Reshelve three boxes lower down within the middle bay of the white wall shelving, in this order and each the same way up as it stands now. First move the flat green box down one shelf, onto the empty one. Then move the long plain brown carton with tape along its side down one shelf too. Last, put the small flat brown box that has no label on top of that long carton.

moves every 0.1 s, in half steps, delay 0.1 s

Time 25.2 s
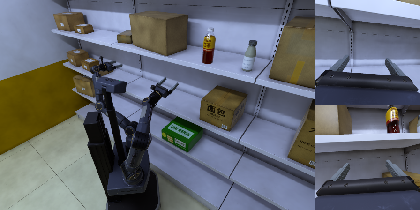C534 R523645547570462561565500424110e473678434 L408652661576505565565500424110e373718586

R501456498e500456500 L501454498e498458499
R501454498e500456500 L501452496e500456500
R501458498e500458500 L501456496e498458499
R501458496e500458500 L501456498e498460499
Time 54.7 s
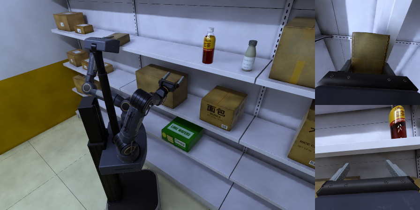C534 R531636548560462570576500435110e480617442 L404604668545500589500600500071e362668573

L501494496500500500490
L501486496501500498490
L501478496
L501472498
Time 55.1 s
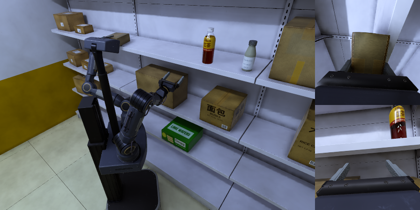C534 R531636548560462570576500435110e479617441 L404603668545501589500600499071e363667573

L501474498
L501482496
hold
hold
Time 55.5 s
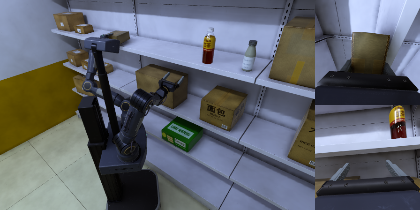C534 R531636548560462570576500435110e479617441 L404599668545500589500600499071e364664575

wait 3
L491496471502508499500e493508494
L482494444502518499500e488520489
L471492414504528499500
L469492397502534501500
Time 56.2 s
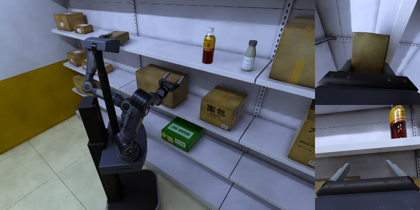C534 R531636548560463570576500435110e479617441 L402599663551500586500600500071e363666573

L465492388502538501500
L468492386502538499500
L471492389502538499500e494502490
L478490393502538501500e499492489
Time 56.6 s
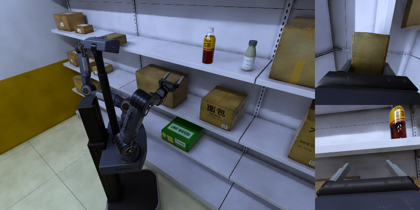C534 R531636548560462570576500435110e479617441 L395598641572500570500600500071e361671572

L492490413502532501500
L504490437501524498500
L507492465501514498500
hold
